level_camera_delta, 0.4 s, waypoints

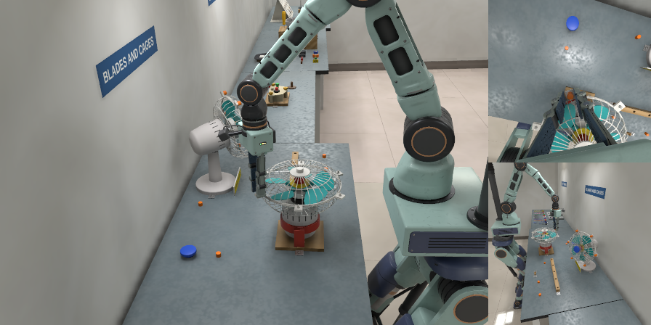R -3 653 1112, 0 100 1, -37 -1 93, 23. Base. Camera 863, -3 46 89, 100 6 0

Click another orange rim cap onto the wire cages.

R498472502500503500503
